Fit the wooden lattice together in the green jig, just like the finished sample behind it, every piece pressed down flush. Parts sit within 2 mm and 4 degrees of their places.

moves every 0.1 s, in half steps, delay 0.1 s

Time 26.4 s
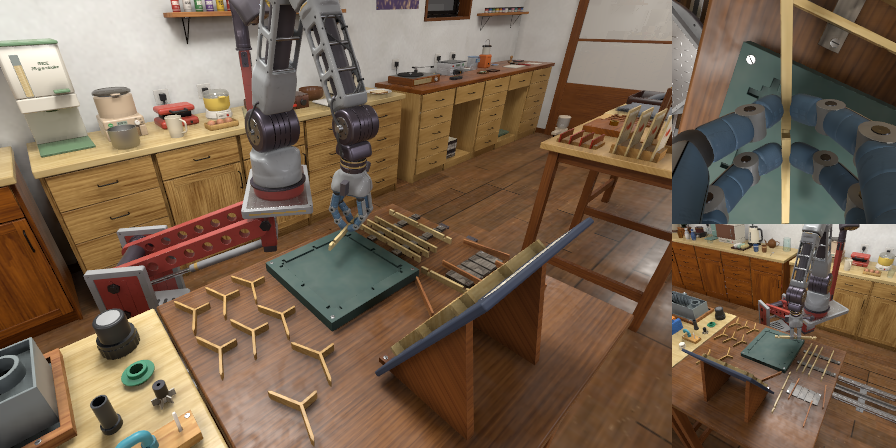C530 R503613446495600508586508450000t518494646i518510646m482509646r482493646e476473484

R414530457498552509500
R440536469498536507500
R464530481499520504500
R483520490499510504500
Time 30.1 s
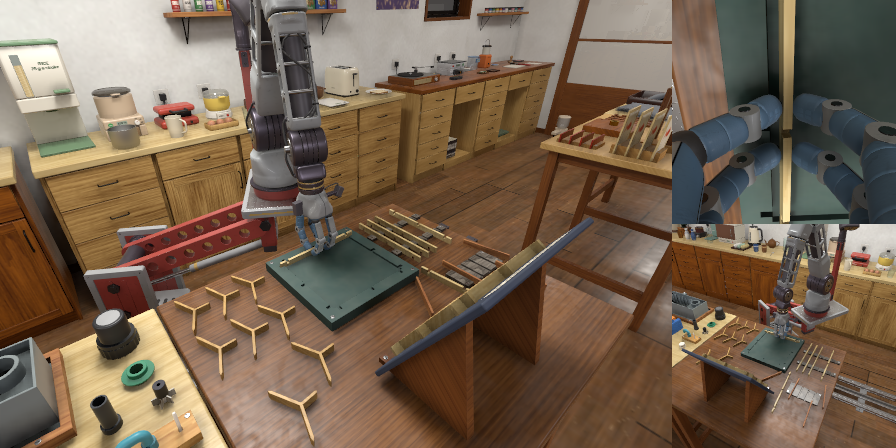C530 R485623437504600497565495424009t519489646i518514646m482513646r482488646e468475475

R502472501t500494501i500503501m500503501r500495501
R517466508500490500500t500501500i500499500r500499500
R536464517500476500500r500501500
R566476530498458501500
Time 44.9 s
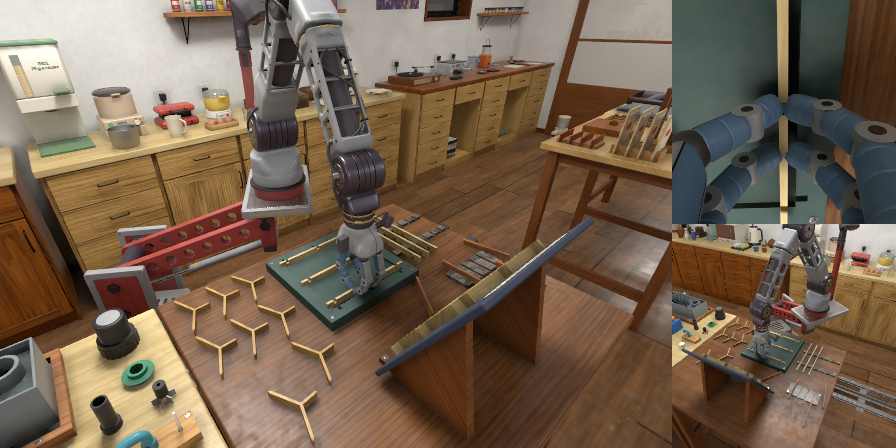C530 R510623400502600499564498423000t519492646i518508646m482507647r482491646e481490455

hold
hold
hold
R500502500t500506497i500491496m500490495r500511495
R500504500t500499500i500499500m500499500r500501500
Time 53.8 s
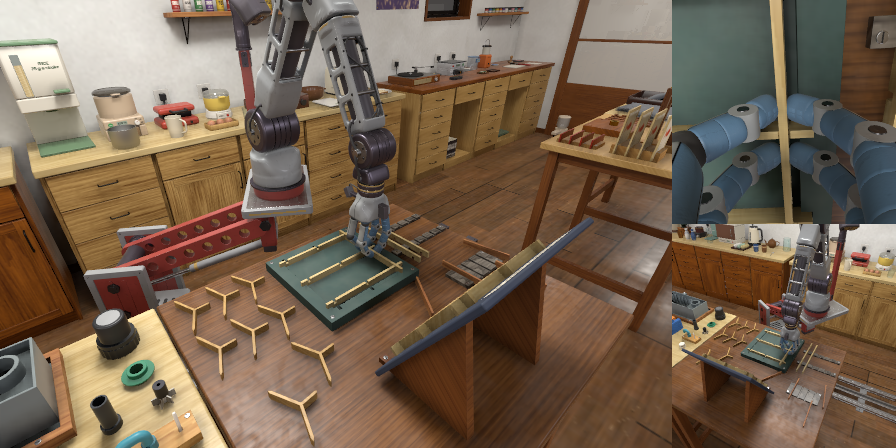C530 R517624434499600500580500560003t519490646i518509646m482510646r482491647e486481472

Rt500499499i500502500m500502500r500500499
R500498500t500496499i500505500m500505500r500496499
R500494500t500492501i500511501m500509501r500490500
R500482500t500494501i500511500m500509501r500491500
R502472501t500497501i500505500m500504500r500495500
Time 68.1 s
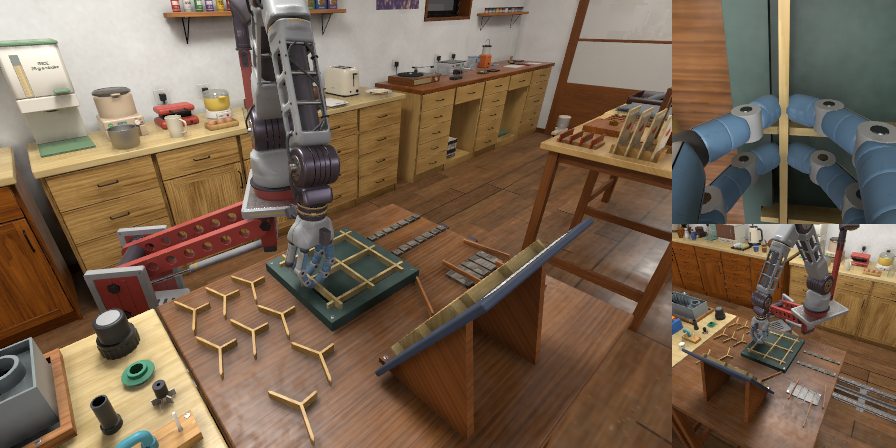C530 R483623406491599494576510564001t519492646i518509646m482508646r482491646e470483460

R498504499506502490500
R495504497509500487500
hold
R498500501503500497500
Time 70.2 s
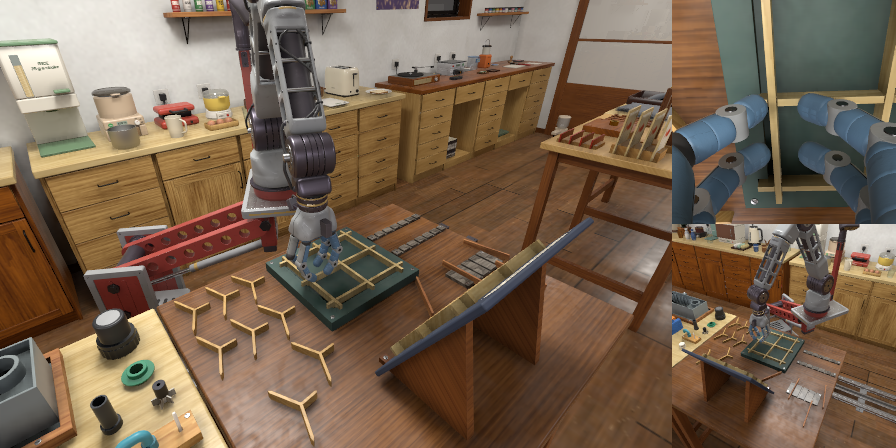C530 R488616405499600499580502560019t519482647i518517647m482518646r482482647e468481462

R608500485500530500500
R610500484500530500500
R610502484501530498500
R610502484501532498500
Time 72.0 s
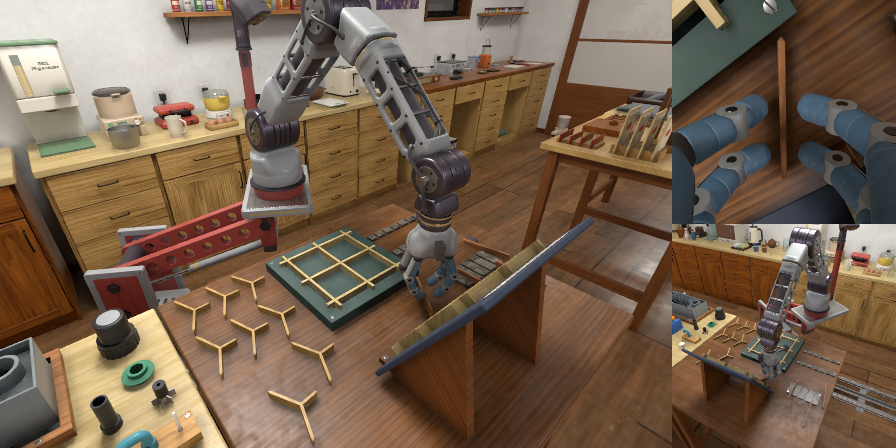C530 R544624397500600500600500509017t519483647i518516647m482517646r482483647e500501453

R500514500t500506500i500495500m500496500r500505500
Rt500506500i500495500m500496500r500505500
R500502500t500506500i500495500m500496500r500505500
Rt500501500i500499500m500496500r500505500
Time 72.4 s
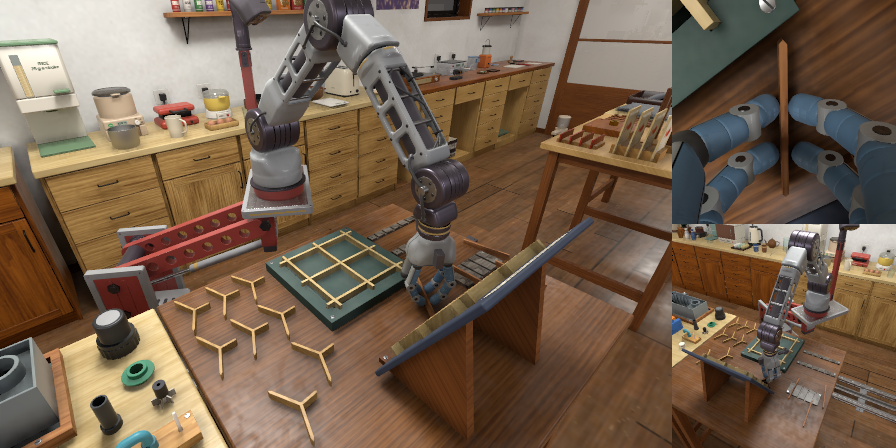C530 R544628397500600500600500509004t519491647i518510647m482512646r482489647e501503452

Rm500495500r500506500
R500502500t500504498i500495498m500497499r500504498
Rt500510496i500487495m500491496r500510495
R500498500t500515493i500480490m500484491r500517490
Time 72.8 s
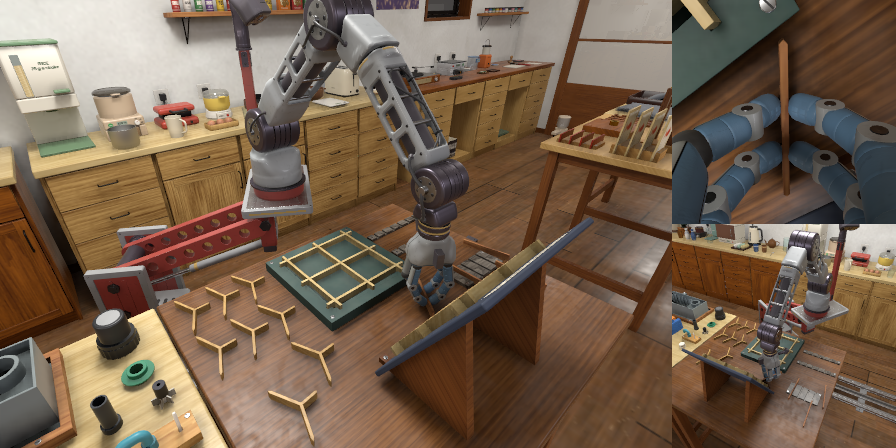C530 R544628397500600500600500509003t519492647i518510647m482510647r482492648e501502452

R500482500t500515492i500478489m500481490r500519489
R496462501r500519490
R480436501502504499500t500514493r500518491
R456422506502506499500
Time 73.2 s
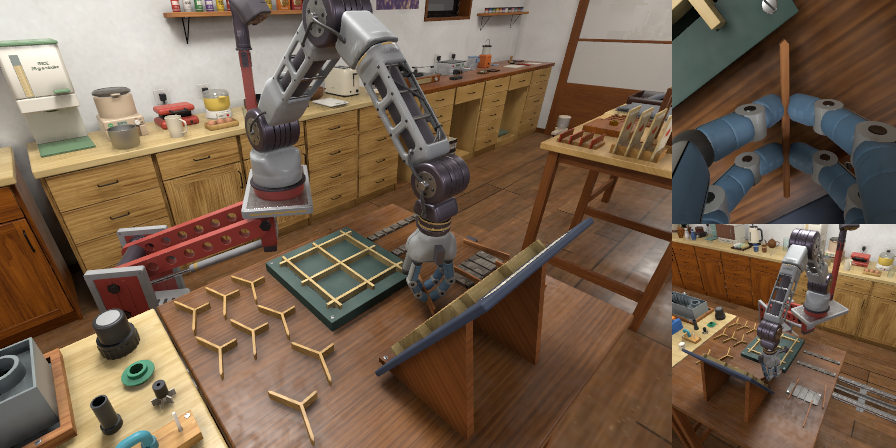C530 R544624397500600500600500509000t519494646i518509647m482509646r482493646e500501453

R420444512502510499500
R387478519504514501500
R371498521504514501500
R373502522504514501500
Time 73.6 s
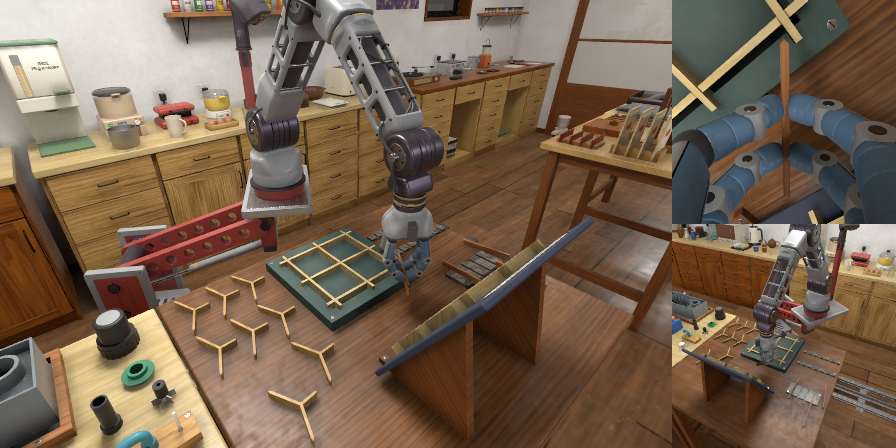C530 R529613399501600501600499502000t519494646i518509647m482509646r482493646e488490458

R385510519504514501500
R400520515502512501500
R428522511502508501500
R457518508
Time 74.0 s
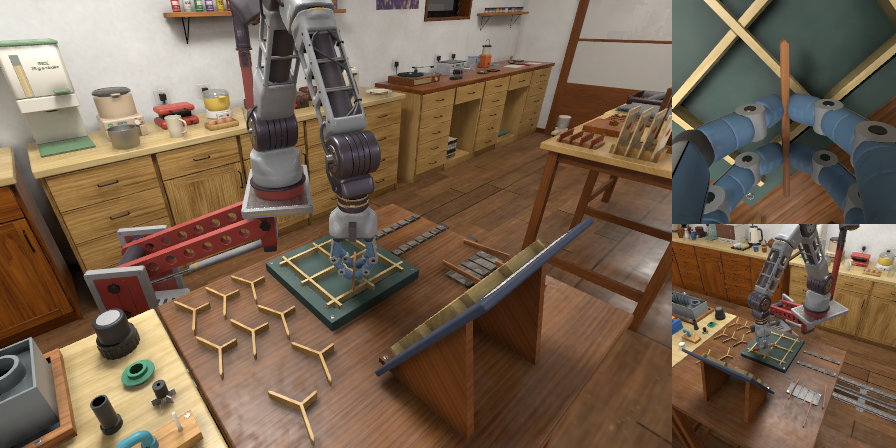C530 R504616403501600504600499492000t519494646i518509647m482509646r482493646e476485460

R480512503501502502500
R492506502
hold
hold
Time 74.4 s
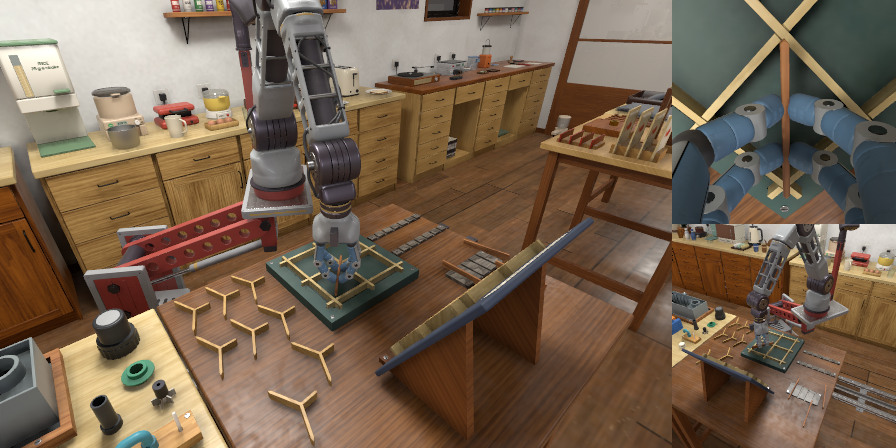C530 R498618404501600504599500490000t519494646i518509647m482509646r482493646e474485459

hold
R500502500
R498506501502500499500
R498508499
R499506496
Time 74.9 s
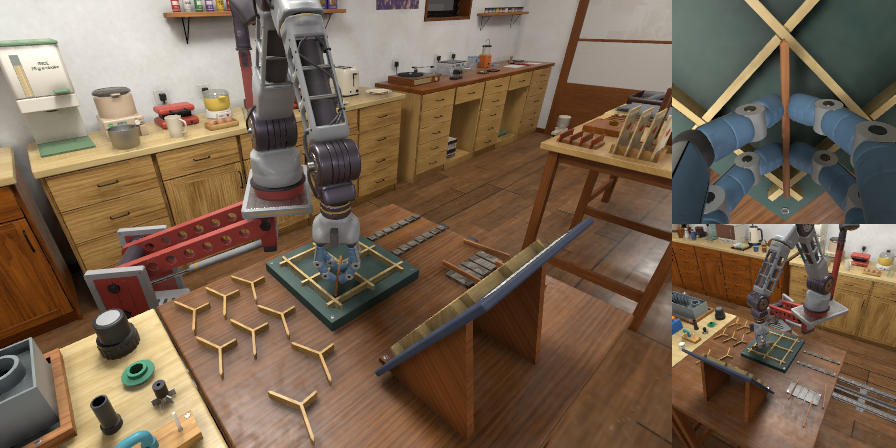C530 R498619404501600505599500490000t519494646i518509647m482509646r482493646e474485458

R499506496496500499500
R500506500492500500500
R501508502492500500500
R501510502
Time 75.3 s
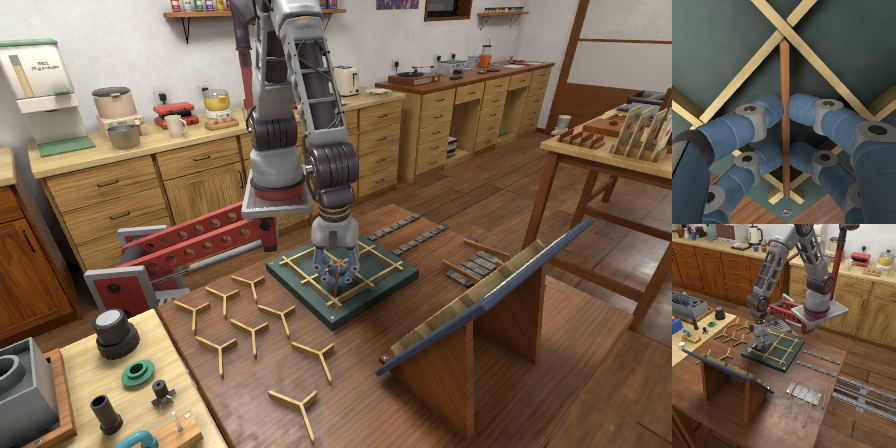C530 R498620404501600502599499490000t519494646i518509647m482509646r482493646e474485458

R501512502
R501514502
R500510500
R500506500
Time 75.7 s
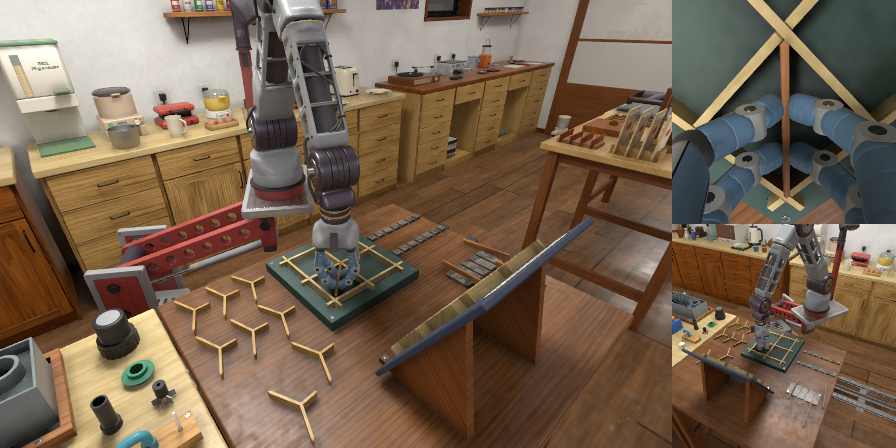C530 R498623404501600501599499490000t519494646i518509647m482509646r482493646e475486457

R500502500
hold
hold
R500502500t500507497i500489495m500490496r500509496
R500504500t500499500i500499500m500499500r500501500
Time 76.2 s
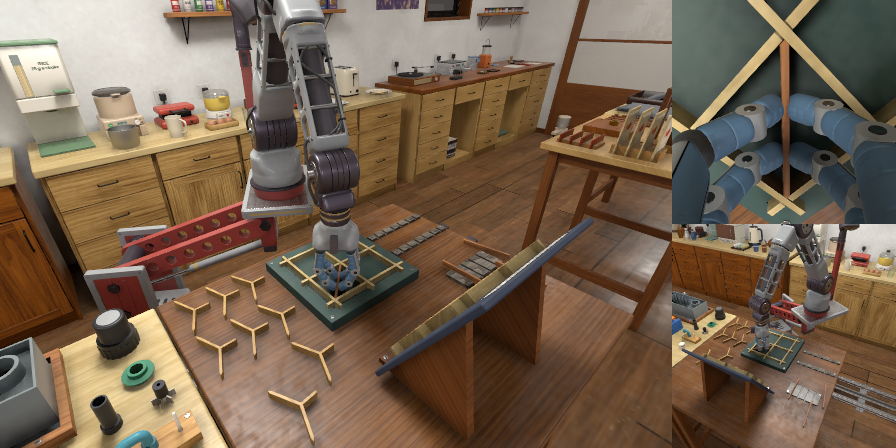C530 R498623404501600501599499490000t519494646i518509647m482509646r482493646e475486457

Ri500501500m500501500r500499500
hold
Rt500500499i500501500m500501500
R500500500t500499500m500501500r500499500
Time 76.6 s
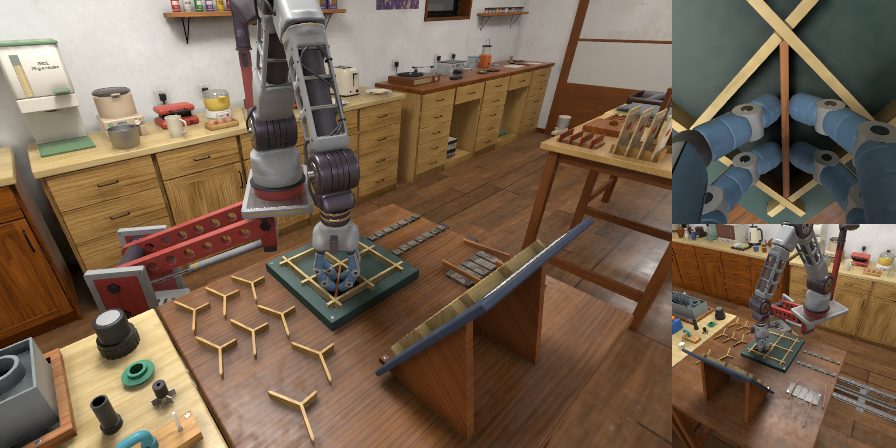C530 R498624404501600501599499490003t519492647i518511647m482510646r482491647e475487457

R500496500t500495500i500505500m500505500r500495500
R500492500t500490500i500508499m500509500r500490500
R500482500t500492500i500506499m500507500r500492500
R502472501t500496500m500504500
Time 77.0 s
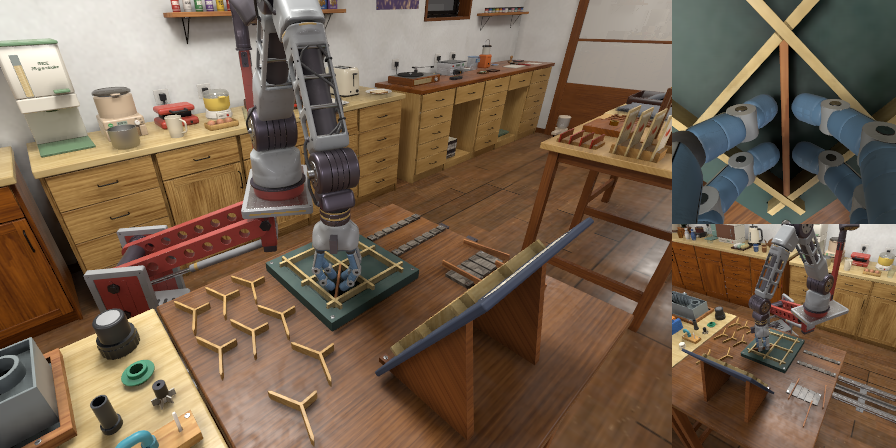C530 R498623404501600501599499490012t519487647i518515647m482515646r482487646e475486457

R519464503500494500500m500500501r500499500
R545464504500486500500m500499500
R581478509500474500500
R611492513500466500500
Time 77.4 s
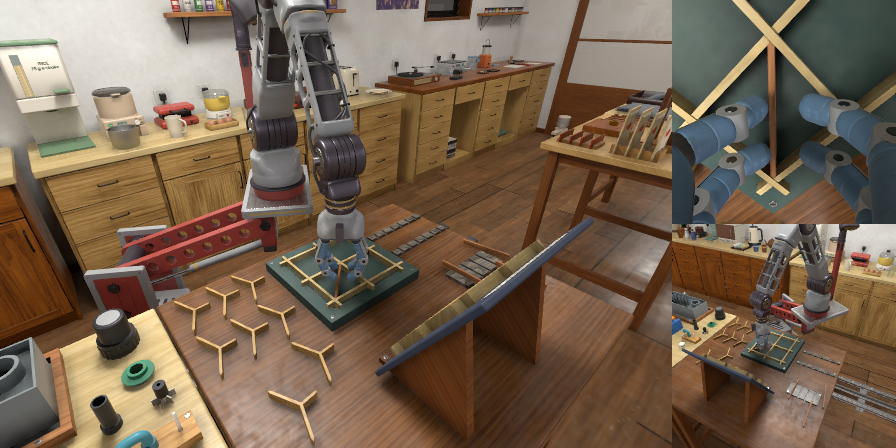C530 R502617405501600501600499495020t519482647i518518646m482518647r482482647e476484461

R627500517500462500500
R628500519500460500500
R629502518500460500500
R629502518500460500500
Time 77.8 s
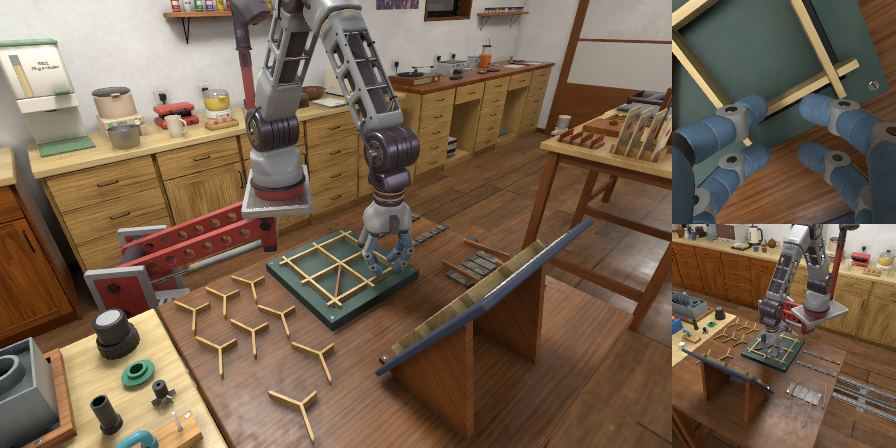C530 R527615408500600500598500521020t519482647i518518646m482518646r482482647e488487463

R627502517499460498500
R625502516499460498500
R616514516499464498500
R599524514499470498500
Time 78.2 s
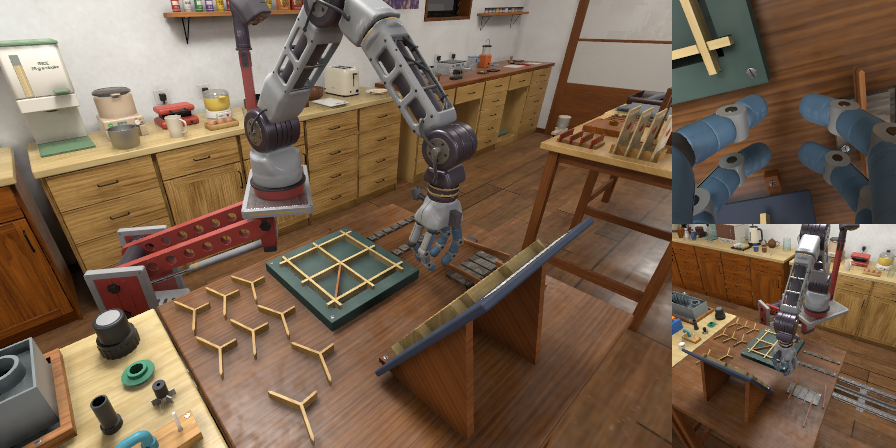C530 R554616412500600500588500548020t519482647i518518646m482518646r482482647e502494464

R569530510499480498500
R543526505500486500500
R519516503
R506506500
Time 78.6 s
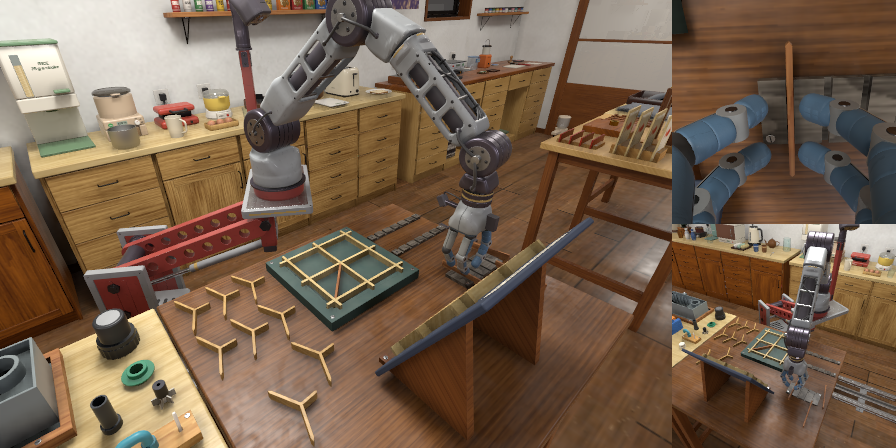C530 R570621414499600500578500562020t519482647i518518646m482518646r482482647e512502463

hold
hold
R500516500t500504500i500497500m500497500r500503500
R500530500t500505500i500496500m500496500r500505500
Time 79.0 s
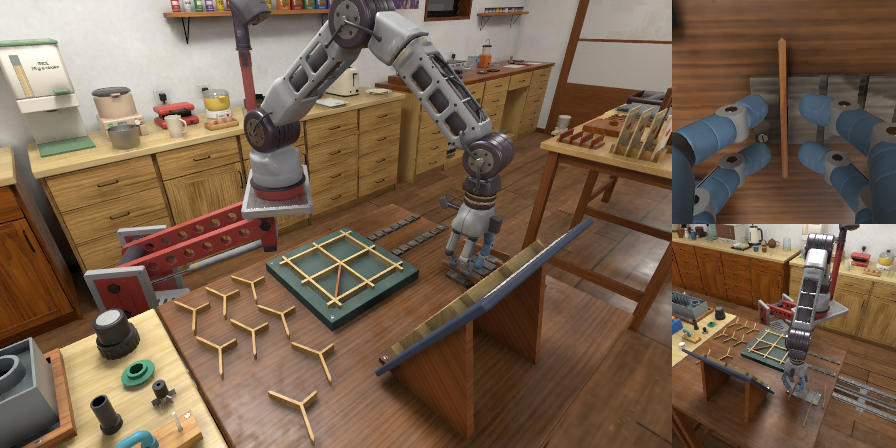C530 R570622414500600500578500563019t519483647i518518646m482517646r482483646e513503463

R498528501t500505500i500496500m500496500
R498512501t500505500i500496500m500495500r500505500
R500506500t500505500i500496500m500496500r500505500
Rt500505500i500496500m500495500r500505500
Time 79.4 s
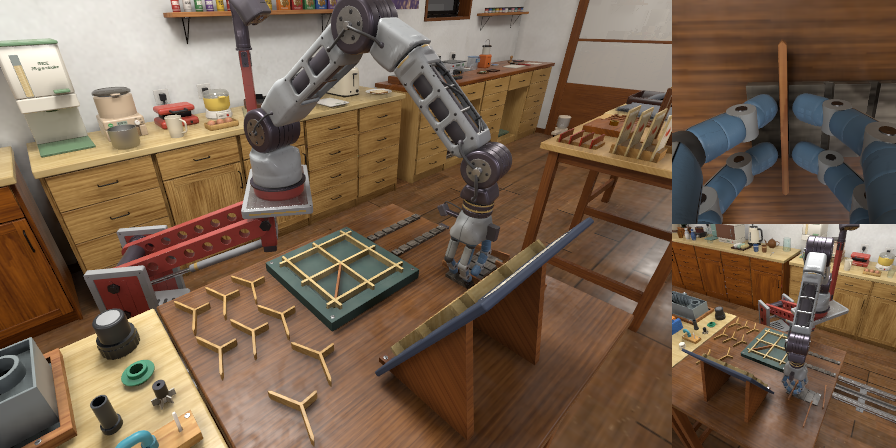C530 R570626414500600500578500563008t519489647i518513646m482512646r482488647e514505462

Rt500505500i500496500m500495500r500505500
Rt500501500i500495500m500495500r500505500
R500502500t500503498i500496498m500496498r500504498
Rt500509495i500489494m500489494r500511494
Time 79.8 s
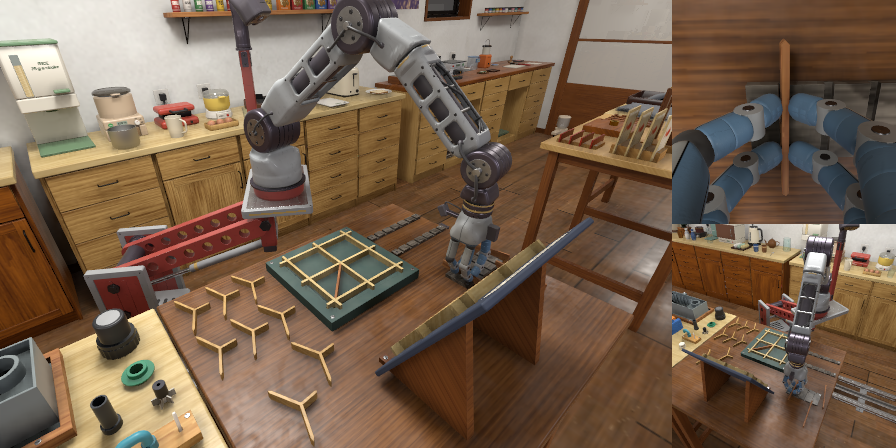C530 R570626414500600500578500563003t519492647i518510647m482510647r482491647e514505462

R500500500t500514493i500483491m500482490r500518490
R500482500t500514493i500482491m500481490r500519490
R498462499m500482491
R482440501500492500500
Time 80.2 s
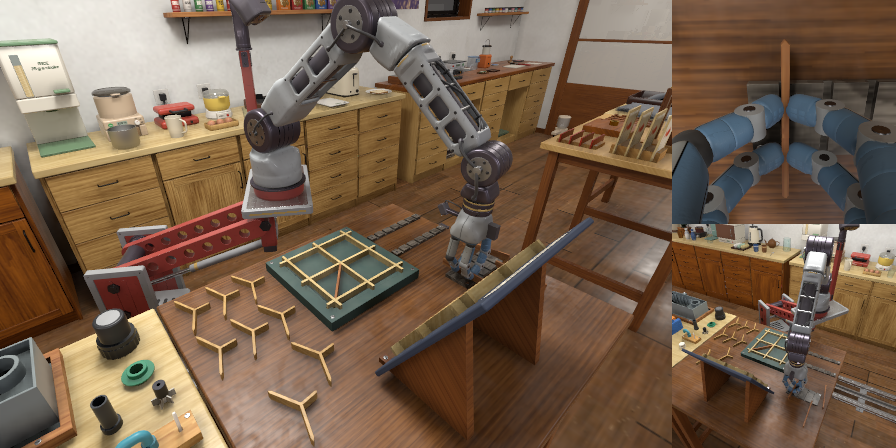C530 R570624414500600500578500563000t519494646i518509646m482508646r482493646e514505462

R459432503500484500500
R427450506501470502500
R398482507503458503500
R382498509503452503500
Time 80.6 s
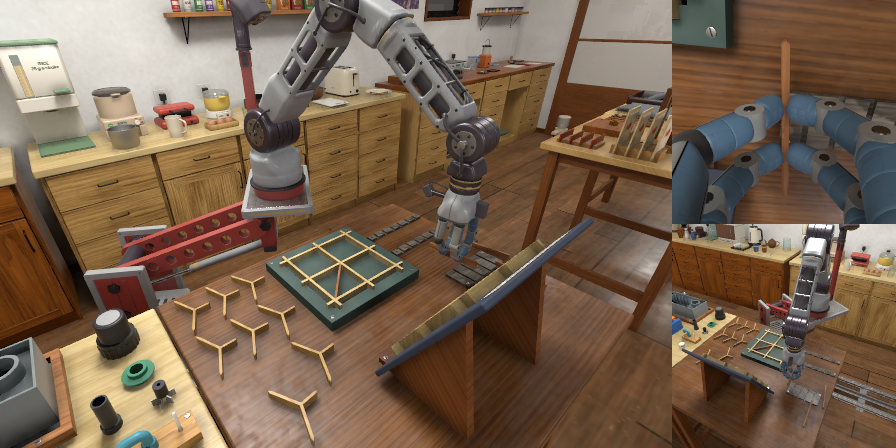C530 R559613415499600500567501574000t519494646i518509646m482508646r482493646e506495466

R380500510501450502500
R383498511501450504500
R384500509501452504500
R392510509503456503500
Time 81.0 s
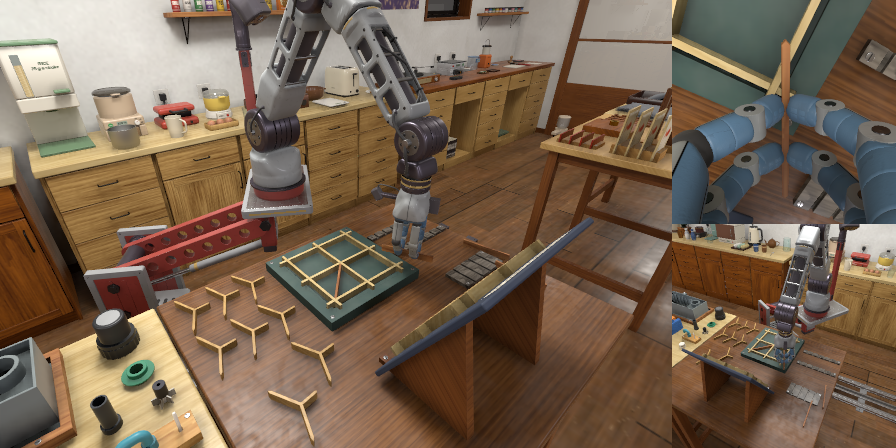C530 R534613417497600500536501593000t519494646i518509646m482508646r482493646e493486468

R409520508503462503500
R437522505501474504500
R461516502501484502500
R482510501
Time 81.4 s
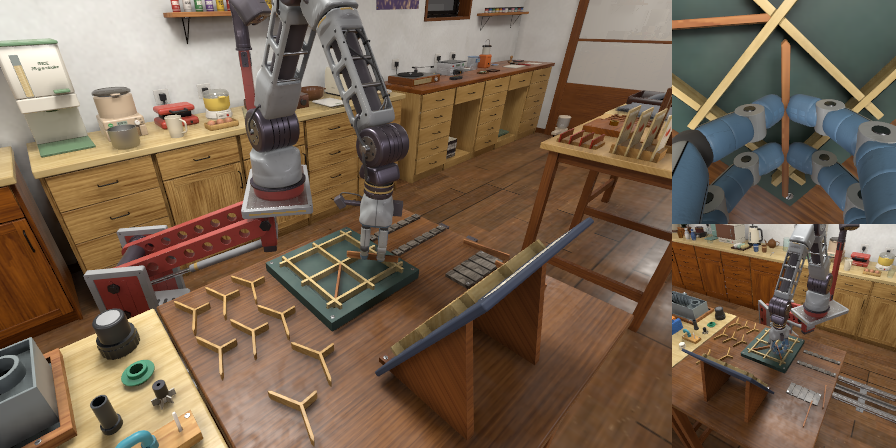C530 R517617418496600500514500599000t519494646i518509646m482508646r482493646e485483468

R492504500
R498502501501498502500
hold
R500500500500500500500
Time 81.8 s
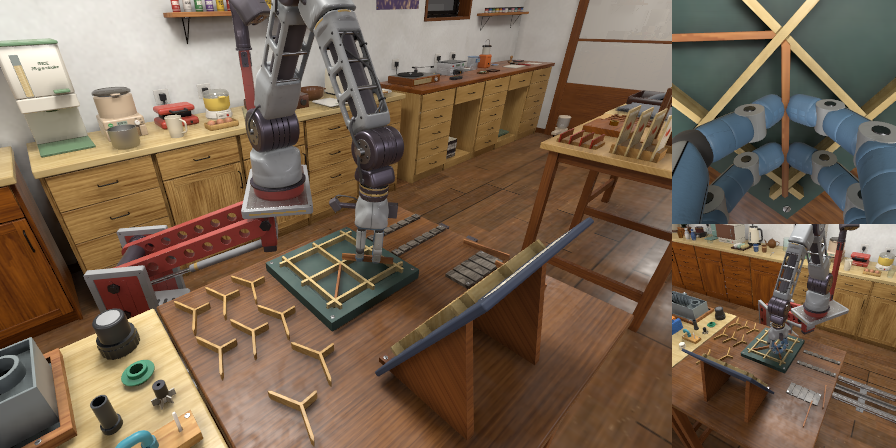C530 R516618418495600501511500599000t519494646i518509646m482508646r482493646e484483467

R500498500
hold
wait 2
R500504500500498500500
R499506498502494499500
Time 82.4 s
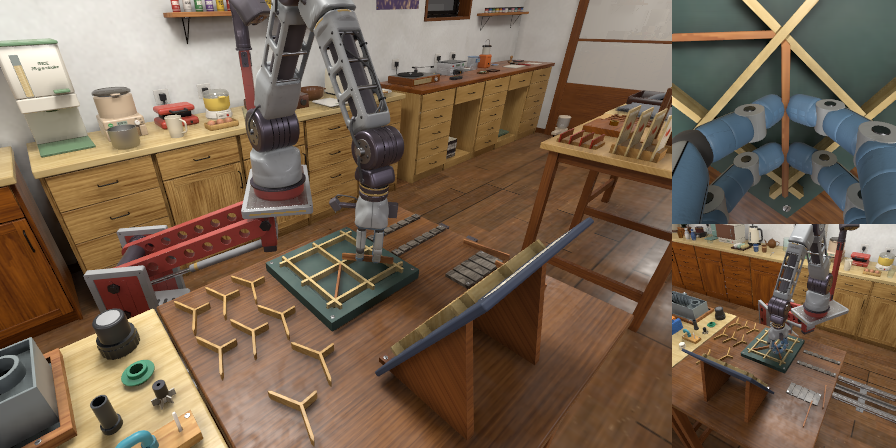C530 R516618418495600501511500599000t519494646i518509646m482508646r482493646e484483467

R499508498
R502506499
R504506501
R504504499499500498500
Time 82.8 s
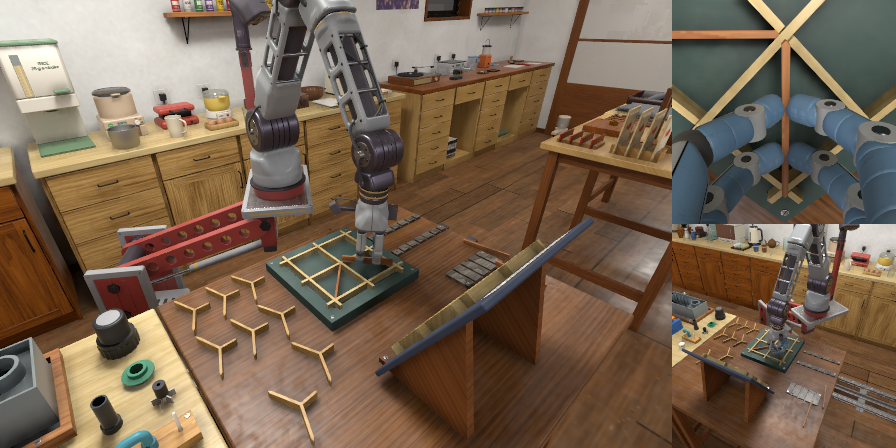C530 R516619418496600501508499600000t519494646i518509646m482508646r482493646e485484466

R502506499498500494500
R498508501498500492500
R498510501
R498512501
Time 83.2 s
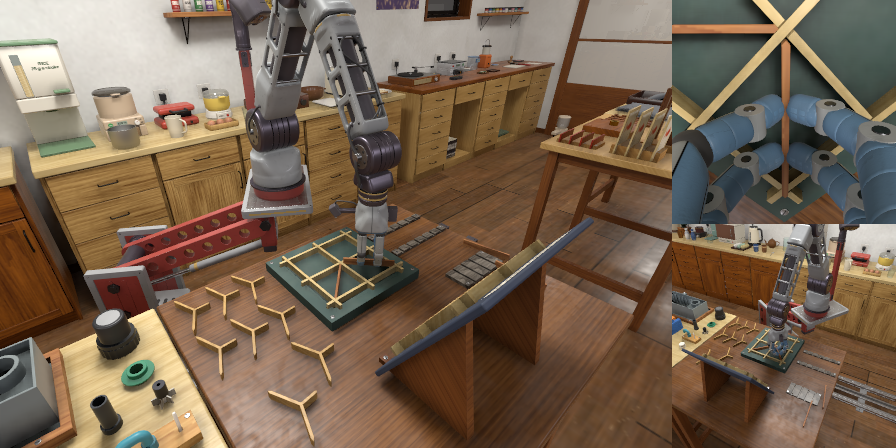C530 R516621418499600501508500600000t519494646i518509646m482508646r482493646e485484466

R500512500
R500512500
R500508500
hold
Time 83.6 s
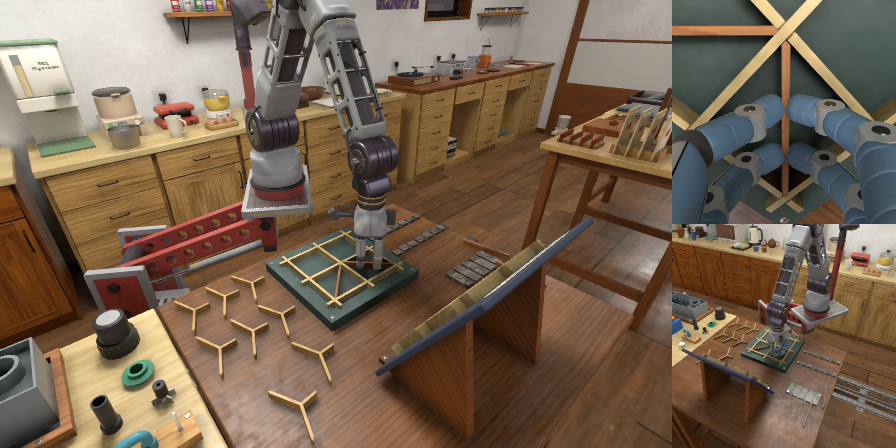C530 R516623418499600500508500600000t519494646i518509646m482508646r482493646e485485464

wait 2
R500502500t500507497i500491496m500491496r500510496
R500504500t500501500i500499500m500499500r500501500
Rt500499500i500501500m500501500r500499500
hold
Rt500499500i500501500m500501500r500499500
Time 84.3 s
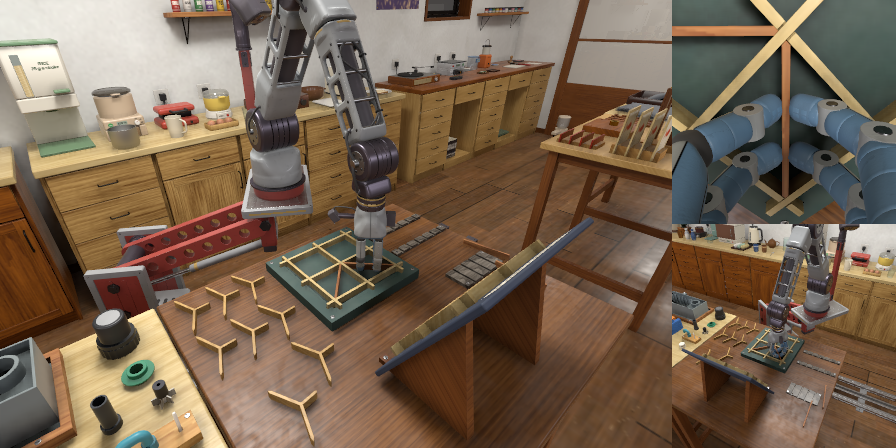C530 R516624418499600500508500600003t519492647i518511646m482510646r482491646e485485464

R500500500t500499500
R500496500t500495500i500505500m500505500r500495500
R500492500t500491500i500508500m500507500r500492500
R500482500i500506500r500493500
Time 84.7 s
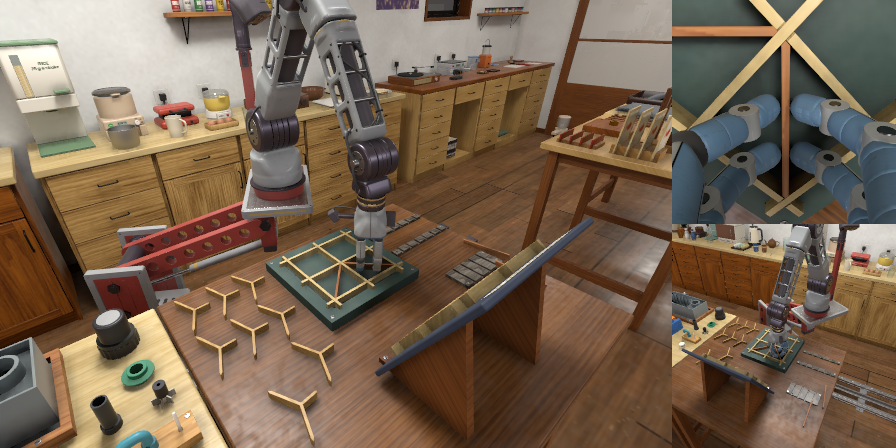C530 R516623418499600500508500600009t519489647i518514646m482513646r482488646e485485464

R504472499
R520464499500506500500i500500501
R545466496502512499500
R579478495502520499500i500499500
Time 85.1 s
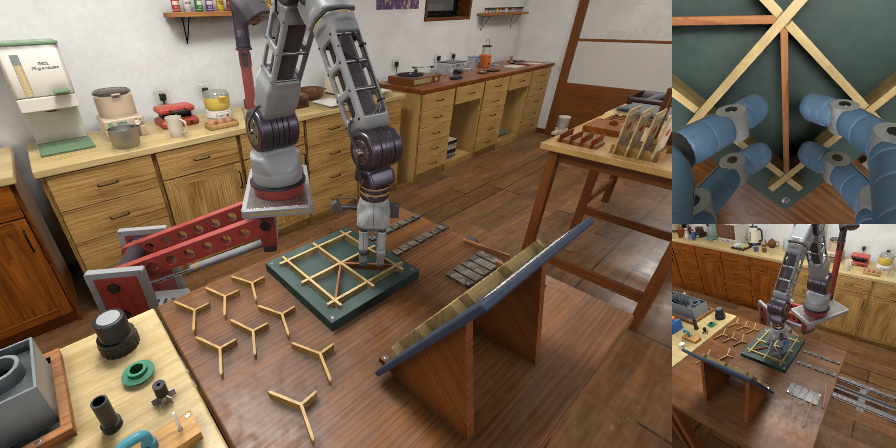C530 R519617418499600500511500599020t519483647i518518647m482517646r482483646e484483467

R610494493500528500500
R629500494501532502500
R630502491501532502500
R628502492500532500500
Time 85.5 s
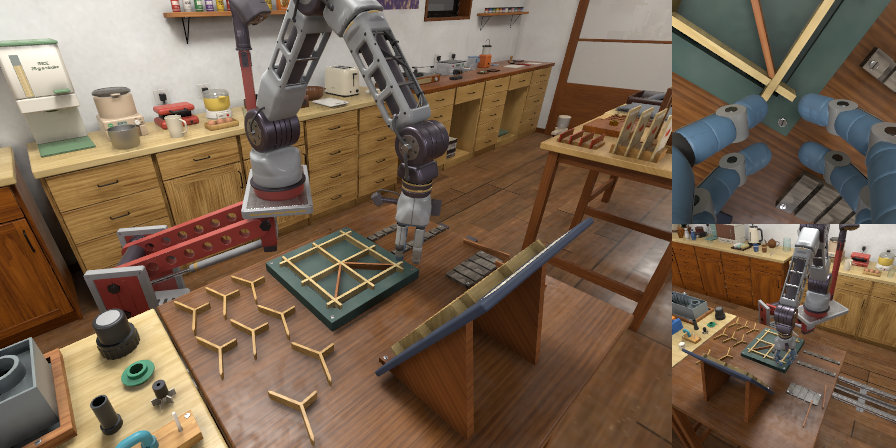C530 R542615417499600501531499595019t519482647i518517646m482518646r482483646e494488467

R628502492500532500500
R628500492502532499500
R628502492502532499500
R628502492500532500500
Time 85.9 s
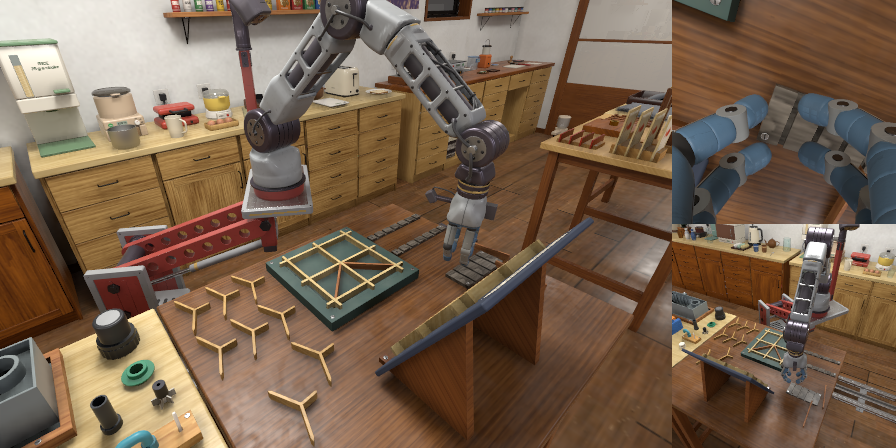C530 R569615415498600503552499585019t519482647i518517646m482518646r482483646e509499464

R626504492500532500500
R614516493500528500500
R600528493500524500500
R571534495500518500500
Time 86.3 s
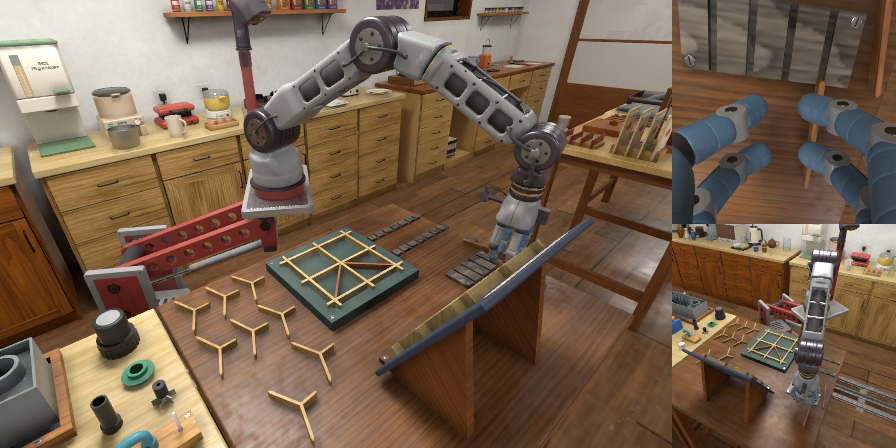C530 R594617414498600503569499572019t519482647i518517646m482518646r482483646e523515462

R543530499499512498500
R518518499
hold
hold
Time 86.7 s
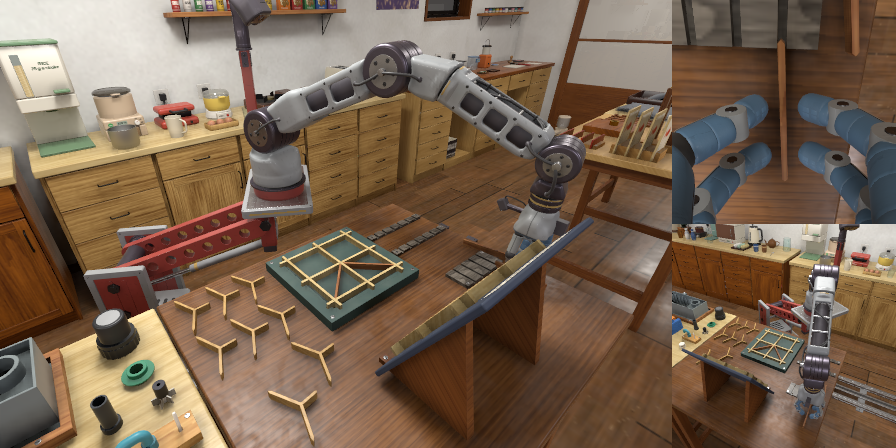C530 R602623413498600504574499567019t519482647i518517646m482518646r482483646e530527461

R500500500
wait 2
R500514500t500503500i500497500m500497500r500503500
R500528500501500502500t500505500i500496500m500496500r500505500
R500528500t500505500i500496500m500496500
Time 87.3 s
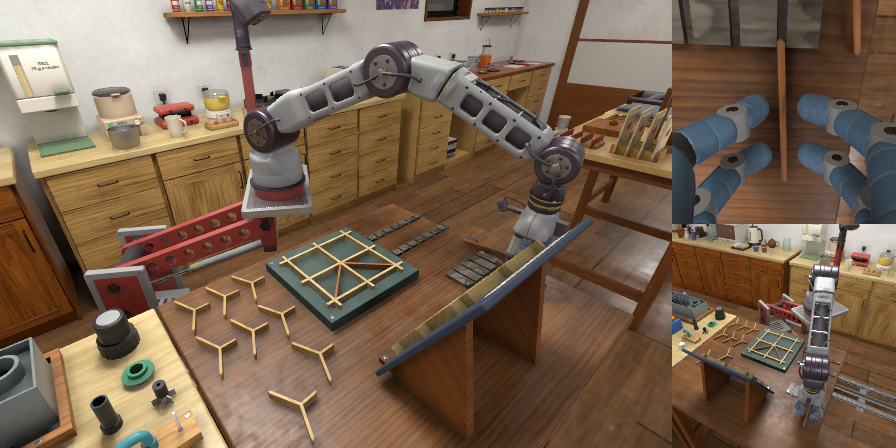C530 R602624413499600504574499567016t519484647i518516646m482516646r482484646e530527461

R500514500t500505500i500495500m500496500r500505500
R500504500t500505500i500495500m500496500r500505500
R500504500t500505500i500495500m500496500r500505500
Rt500505500i500495500m500496500r500505500
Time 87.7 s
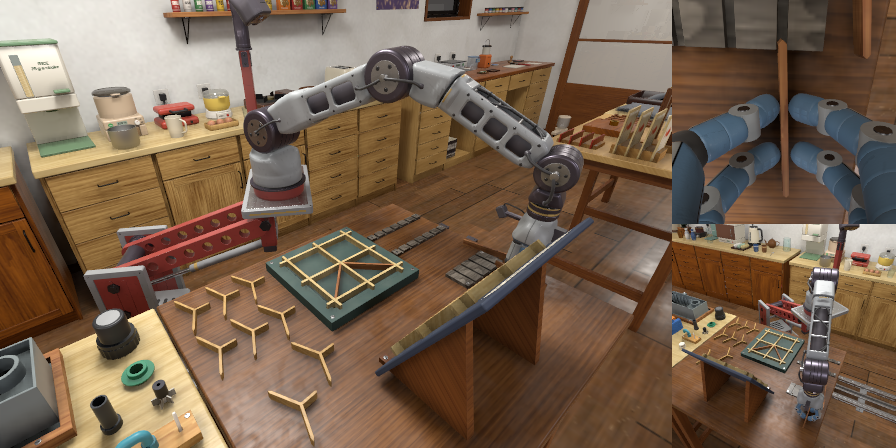C530 R602627413498600504574499567004t519491647i518511647m482512646r482490647e531529460

Rt500499500i500500499m500496500r500505500
Rt500503499i500496499m500497499r500503499
Rt500508496i500488495m500490495r500510495
R500498500t500514494i500481492m500484492r500517491
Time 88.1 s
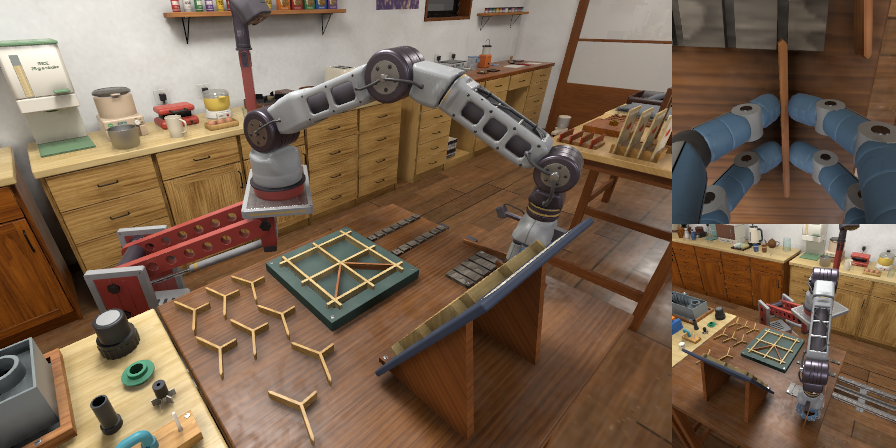C530 R602627413498600504574499567002t519492647i518510647m482510647r482492647e531529460

R500482500t500514493i500480490m500481491r500519490
R496460501m500482491
R480436503500504500500
R455428510500512500500
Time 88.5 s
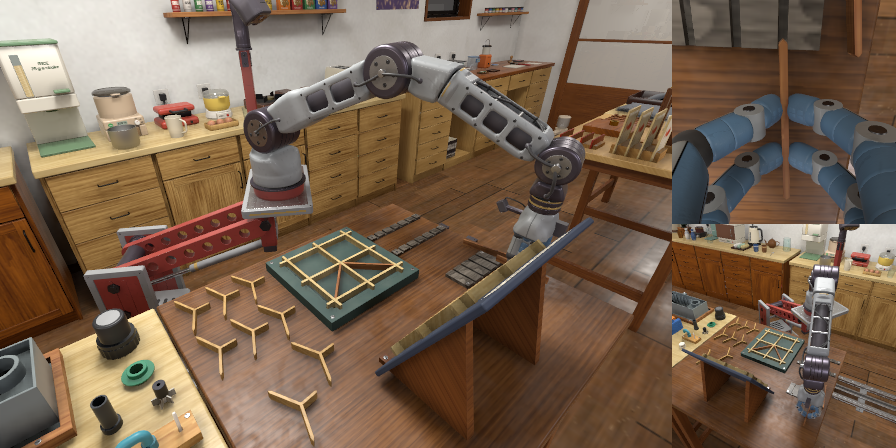C530 R601622413498600504574499567000t519493646i518509646m482509646r482493646e531527461

R420448518500520500500
R387480525500526500500
R371496529501530502500
R370498532501532502500
